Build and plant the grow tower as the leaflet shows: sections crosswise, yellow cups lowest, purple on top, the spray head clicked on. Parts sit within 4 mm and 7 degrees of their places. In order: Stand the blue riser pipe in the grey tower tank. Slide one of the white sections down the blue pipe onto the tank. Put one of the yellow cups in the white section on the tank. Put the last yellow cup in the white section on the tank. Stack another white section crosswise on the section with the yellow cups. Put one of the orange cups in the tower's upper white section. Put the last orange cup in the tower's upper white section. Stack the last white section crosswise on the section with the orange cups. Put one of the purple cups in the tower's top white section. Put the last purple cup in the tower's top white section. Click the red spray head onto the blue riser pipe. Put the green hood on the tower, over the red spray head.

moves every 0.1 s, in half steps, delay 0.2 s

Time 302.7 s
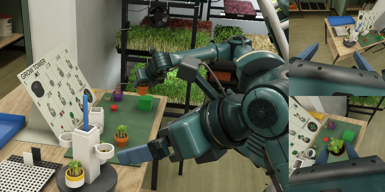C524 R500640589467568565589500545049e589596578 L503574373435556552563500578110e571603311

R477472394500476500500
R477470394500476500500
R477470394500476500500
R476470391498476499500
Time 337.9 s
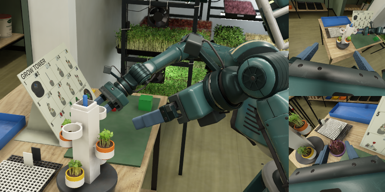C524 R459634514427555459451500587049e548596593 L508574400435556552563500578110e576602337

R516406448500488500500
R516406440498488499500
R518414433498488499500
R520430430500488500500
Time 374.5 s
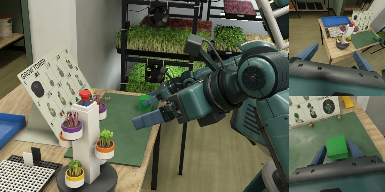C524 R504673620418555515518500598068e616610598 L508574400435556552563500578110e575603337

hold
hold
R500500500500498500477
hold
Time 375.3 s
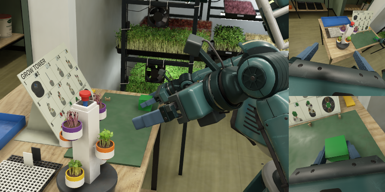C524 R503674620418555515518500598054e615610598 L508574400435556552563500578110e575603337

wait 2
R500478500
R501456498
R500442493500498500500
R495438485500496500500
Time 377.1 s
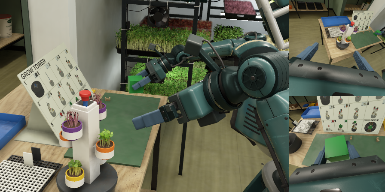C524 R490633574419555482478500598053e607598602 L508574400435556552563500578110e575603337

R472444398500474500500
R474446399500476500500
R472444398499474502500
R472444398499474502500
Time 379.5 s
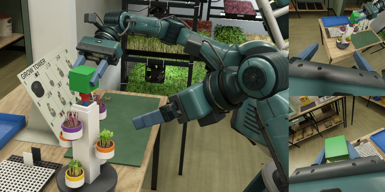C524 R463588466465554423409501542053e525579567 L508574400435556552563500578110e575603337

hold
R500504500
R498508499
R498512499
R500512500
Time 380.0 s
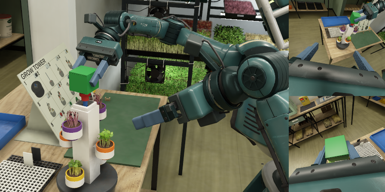C524 R463589466465554424409501542053e524580567 L508574400435556552563500578110e575603337

R502510501
R500510500
R500510500
R500512500
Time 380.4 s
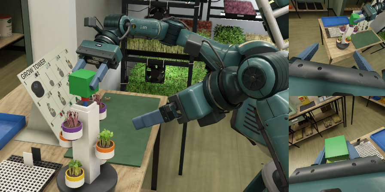C524 R463591466465554424409501542053e525581568 L508574400435556552563500578110e575603337

R500510500
R500510500
R500510500
R500510500
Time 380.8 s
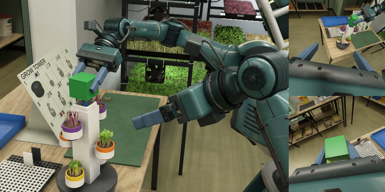C524 R462593466465554424409501542053e524582568 L508574400435556552563500578110e575603337

R500510500
R500510500
R500512500
R500512500
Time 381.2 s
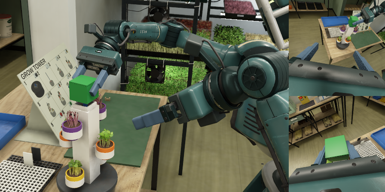C524 R463595466465554424409501542053e524583568 L508574400435556552563500578110e575603337

R500510500
R500510500
R500510500
R500510500
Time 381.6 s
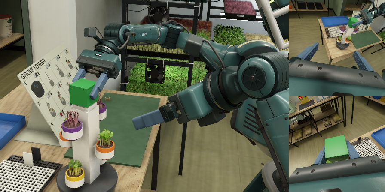C524 R462598466465554424409501542053e524584569 L508574400435556552563500578110e575603337

R500510500
R500514500
R500512500
R500510500
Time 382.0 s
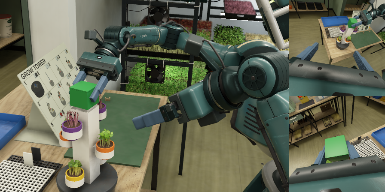C524 R462600466465554424409501542053e524585569 L508574400435556552563500578110e575603337

R500506500
hold
hold
R500504500500500500511
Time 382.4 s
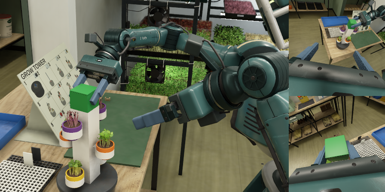C524 R463601466464554424409500543053e525585569 L508574400435556552563500578110e575603337

hold
hold
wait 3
R503494507
R509486520
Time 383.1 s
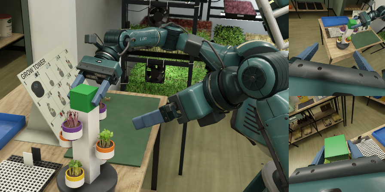C524 R463602466465554424409501543064e525585569 L508574400435556552563500578110e575603337

R516474536
R526464549
R536458560500500500526
R549458566
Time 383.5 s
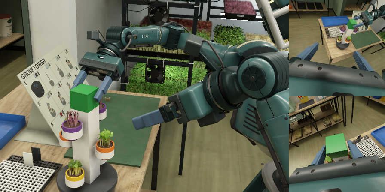C524 R465598471464554424410500543064e528584574 L508574400435556552563500578110e575603337

R555460567e556490554
R555464563e556492549
R551468555e552496542
R542474545
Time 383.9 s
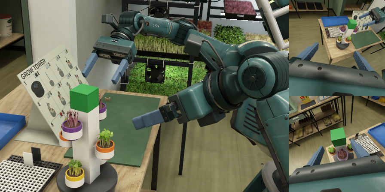C524 R475589485464554424410500543090e540583585 L508574400435556552563500578110e575603337

R533480535
R524484526
R515490517
hold
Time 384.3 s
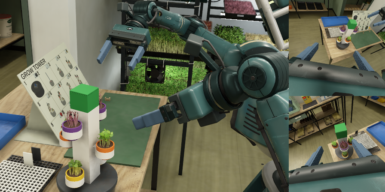C524 R483584494464554424409500543090e547583591 L508574400435556552563500578110e575603337

R502500501
hold
hold
hold
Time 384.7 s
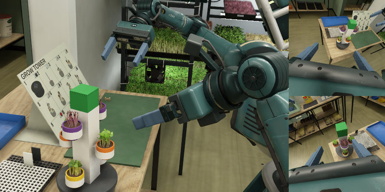C524 R485583495464554424409500542090e548583591 L508574400435556552563500578110e575603337

hold
hold
hold
hold
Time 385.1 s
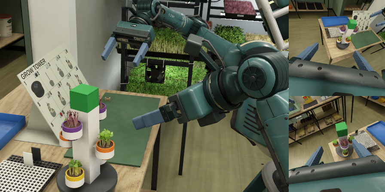C524 R485583495464554424409500542090e548583591 L508574400435556552563500578110e575603337

hold
hold
hold
hold
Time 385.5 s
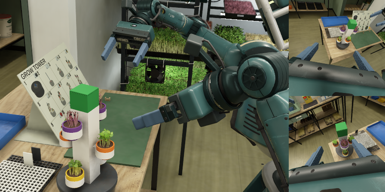C524 R485583495464554424409500542090e548583591 L508574400435556552563500578110e575603337

done
